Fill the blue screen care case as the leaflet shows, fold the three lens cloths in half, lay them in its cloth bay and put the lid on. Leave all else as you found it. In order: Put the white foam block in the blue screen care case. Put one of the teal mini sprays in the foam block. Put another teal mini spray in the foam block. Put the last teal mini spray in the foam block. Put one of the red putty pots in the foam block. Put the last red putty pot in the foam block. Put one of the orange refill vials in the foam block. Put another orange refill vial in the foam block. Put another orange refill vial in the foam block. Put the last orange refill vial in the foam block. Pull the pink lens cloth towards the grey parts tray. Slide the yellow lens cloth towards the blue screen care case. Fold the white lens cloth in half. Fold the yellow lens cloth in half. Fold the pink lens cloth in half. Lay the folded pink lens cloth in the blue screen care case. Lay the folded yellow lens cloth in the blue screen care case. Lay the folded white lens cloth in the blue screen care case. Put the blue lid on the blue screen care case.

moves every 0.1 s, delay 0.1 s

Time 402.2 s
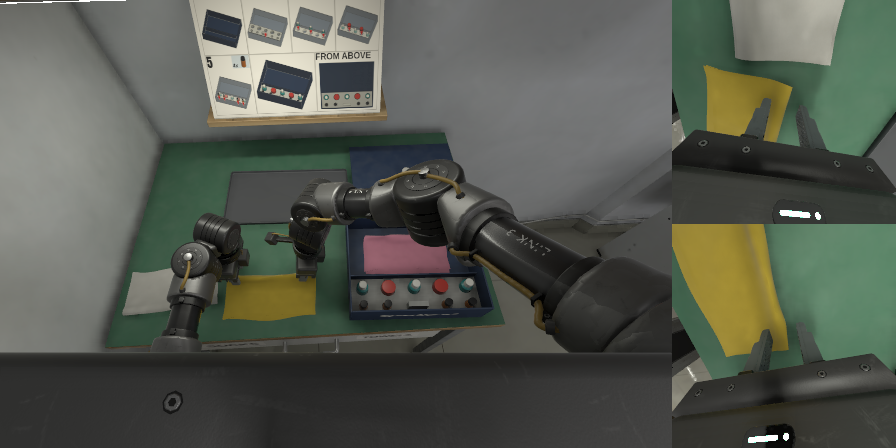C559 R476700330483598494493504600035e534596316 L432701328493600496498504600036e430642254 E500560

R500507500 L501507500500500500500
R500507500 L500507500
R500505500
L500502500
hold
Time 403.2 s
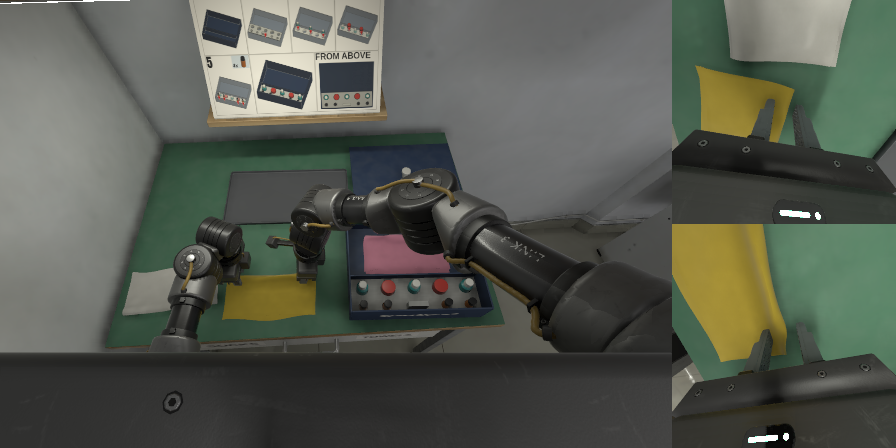C559 R476703330483598495493504600035e533598314 L432704328493600495498504600026e429642254 E500560

R501501493 L500501493
R501501493499500500482 L500501494500500500495
R500501494500500500500 L500501495
R500502496500500500496 L500501495500500500495
R501502495 L500501494
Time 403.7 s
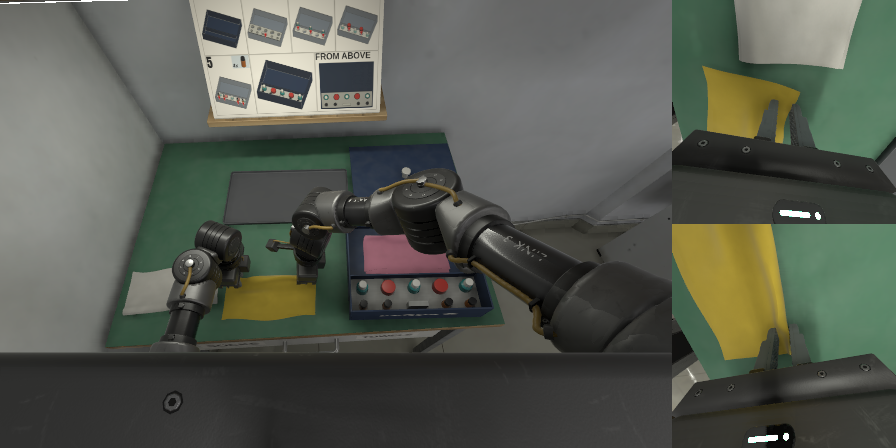C559 R476703327483598495493504600013e534599314 L432704326493600496498504600014e429642252 E500560

R501502494500500500494 L500501493499500500493
R501502492500500500494 L500501493499500500493
R501502492 L500501493499500500495
L500501494
R501502495
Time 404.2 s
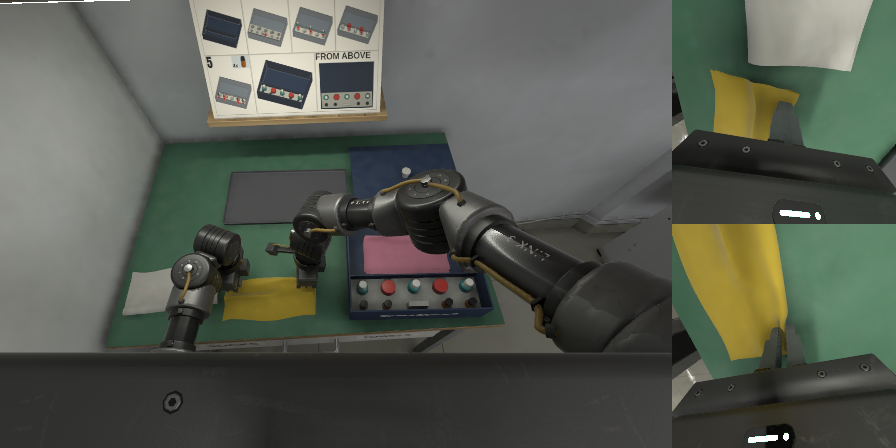C559 R476703325483598495493504600008e536599314 L432704323493600495498504600000e429642249 E500560

hold
hold
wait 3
L500498498
L500494499500500500518
L500491500
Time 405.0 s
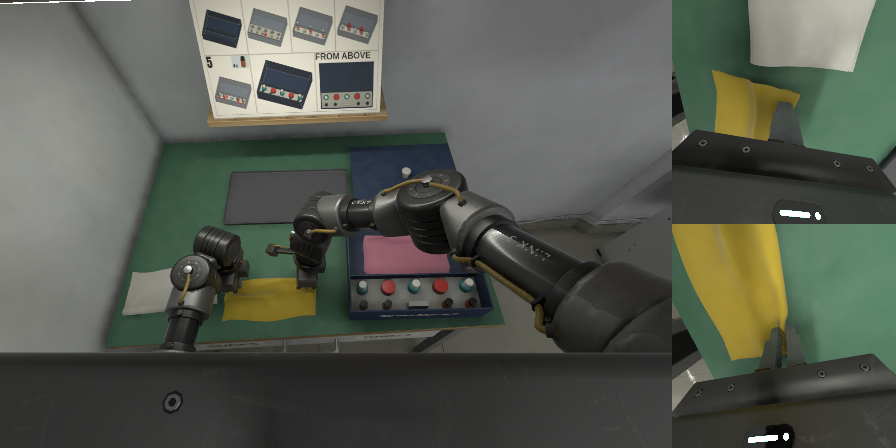C559 R476703325483598495493504600008e536599314 L432704322493600495498505600000e429642248 E500560

L501491502501499500528
L502494504
L502496505501498501519
L501497506501498501500
L500497505501498500500
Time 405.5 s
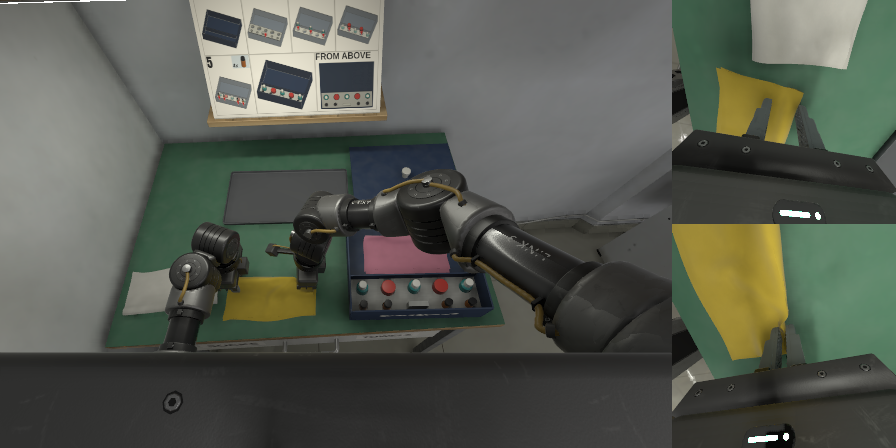C559 R476703325483598495493504600008e536599314 L433700323493600496497504600037e430642249 E500560

hold
L501498501
hold
hold
hold
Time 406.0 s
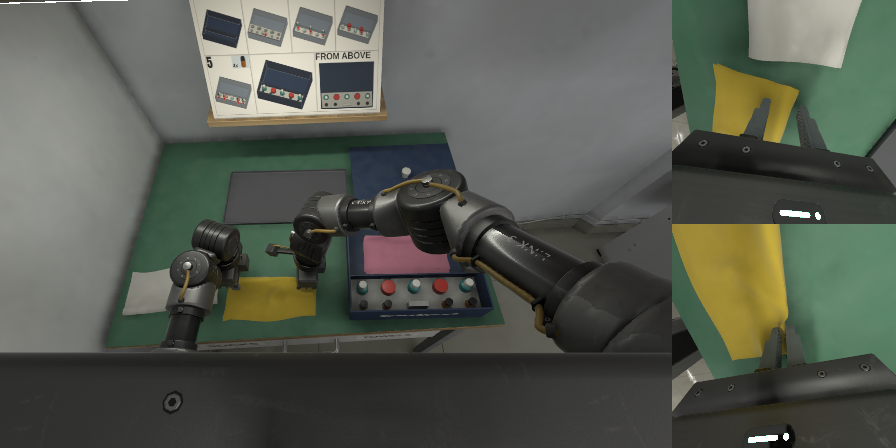C559 R476703325483598495493504600008e536599314 L433699325493600497495503600037e430642249 E500560

L500504502500501500500
L501507503500502500500
L501509504500503500500
L501508503
L500508502
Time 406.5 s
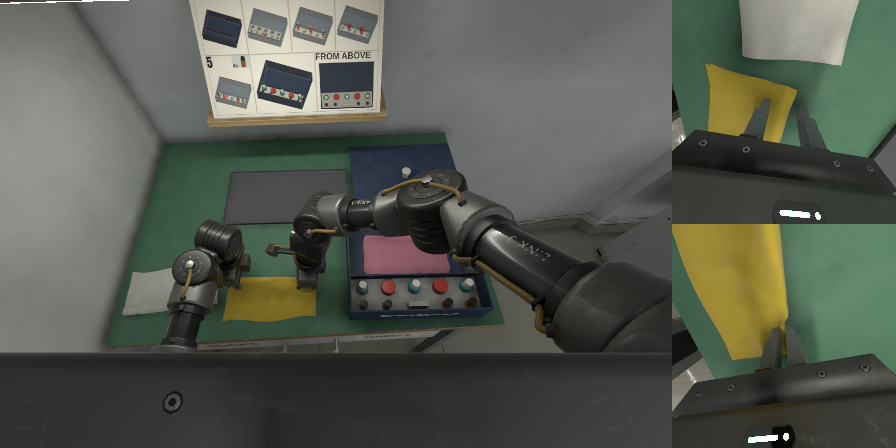C559 R476703325483598495493504600008e536599314 L433702326493600497498503600037e429642251 E500560

L500507500
hold
hold
hold
L500501499500501500497
L500501498500501500493
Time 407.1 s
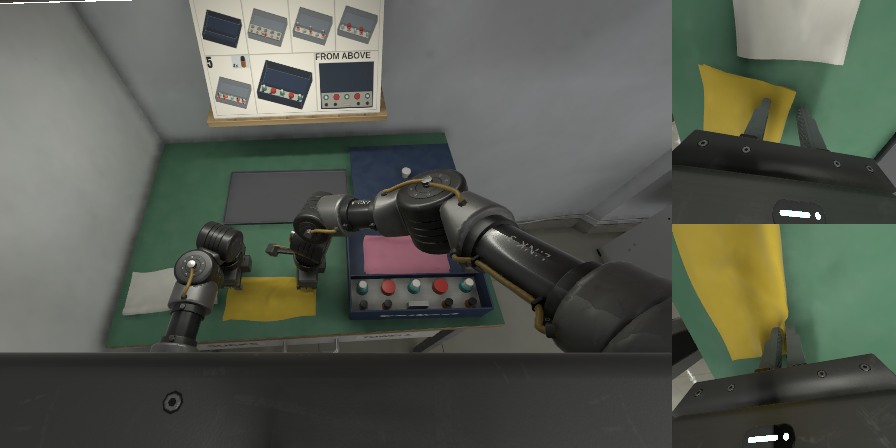C559 R476703325483598495493504600008e536599314 L433704326493600497498503600037e428642251 E500560

L500501497
L500501497500500500492
L500501497
L500501497500499500497
L500501497
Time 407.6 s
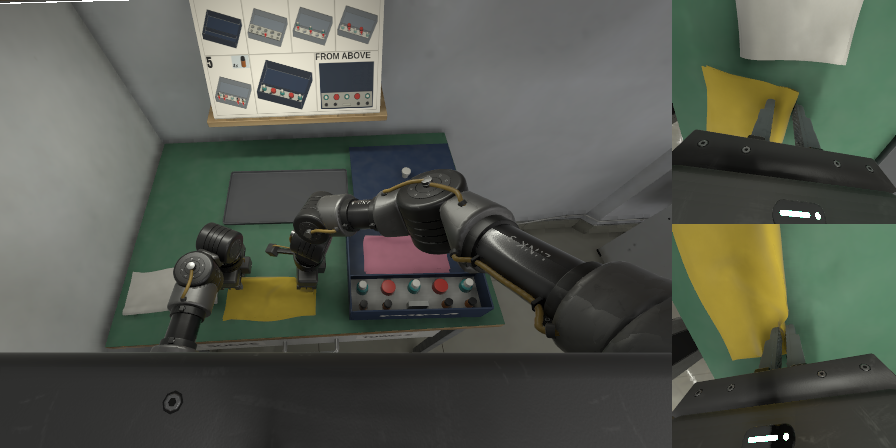C559 R476703325483598495493504600008e536599314 L433704325494600497499503600023e429642250 E500560

L500501497500500501497
L500501497
L500501497500500500496
L500501497
L500501497500500500496
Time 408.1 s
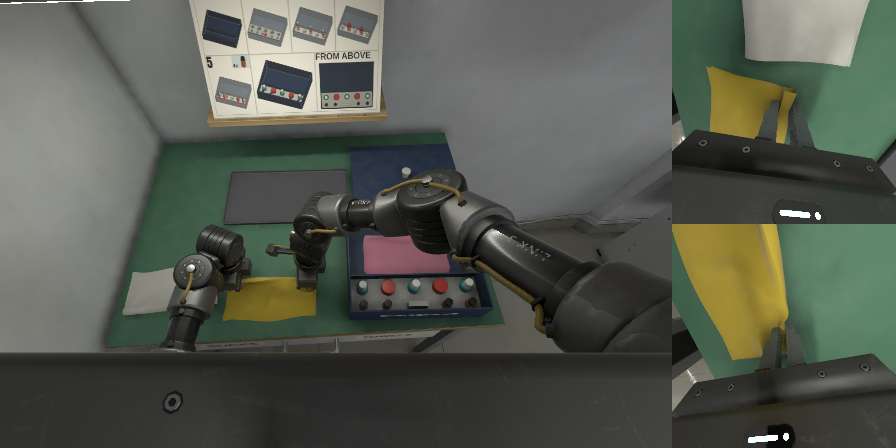C559 R476703325483598495493504600008e536599315 L433704324493600497498503600016e428642249 E500560

L500501497
L500501497500500500494
L500501495500500500494
L500501495500500500494
L500501495500500500494
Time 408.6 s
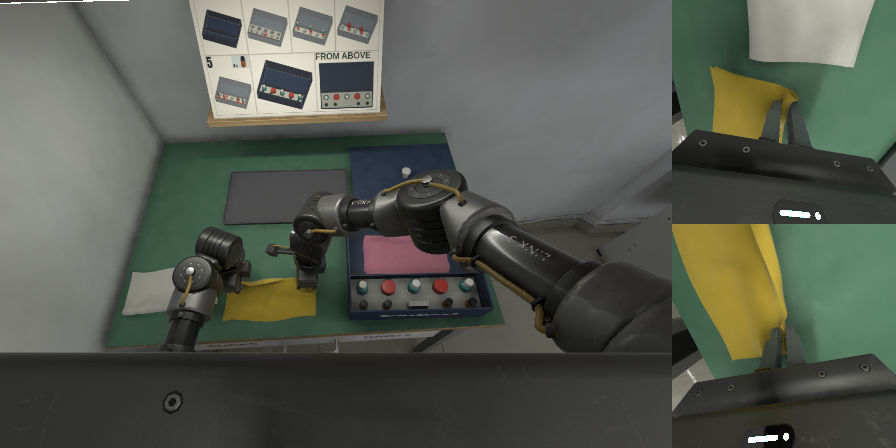C559 R476703325483598495493504600008e536599314 L433704322493600498498502600010e428642248 E500560

L500501497500500500495
hold
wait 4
R501501498500500500500 L499500499
R501500499 L499499499501500500500
R500499499501500500500 L500498500501499500500
